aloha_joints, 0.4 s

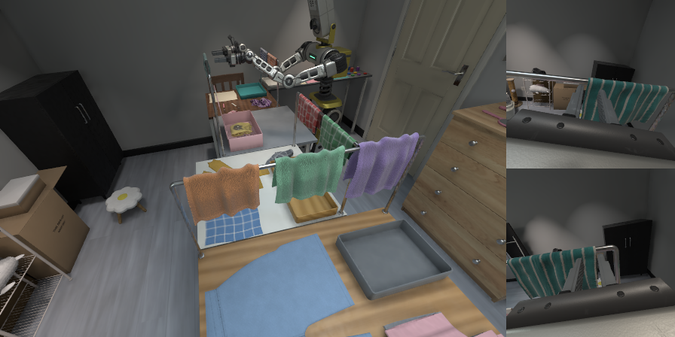R joints 63 -11 22 72 6 -45 -32, 751 -237 1282, 100 7 -1, 7 -100 5, 26. L joints 68 -13 -24 56 -21 -40 31, 747 -13 1282, 99 -13 0, -13 -99 -6, 26. Torso joints 485. Base. Camera 806 1452 1583, -12 -76 -64, -98 21 -6
[1.185, -0.231, -0.425, 0.981, -0.364, -0.695, 0.541, 0.24, 1.095, -0.193, 0.386, 1.263, 0.104, -0.791, -0.554, 0.24, 0.485, 0.000, 0.000, 0.000]

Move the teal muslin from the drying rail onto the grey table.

[1.265, -0.257, -0.419, 0.803, -0.419, -0.609, 0.719, 0.24, 1.156, -0.167, 0.421, 1.125, 0.164, -0.727, -0.534, 0.24, 0.485, 0.000, 0.000, 0.000]
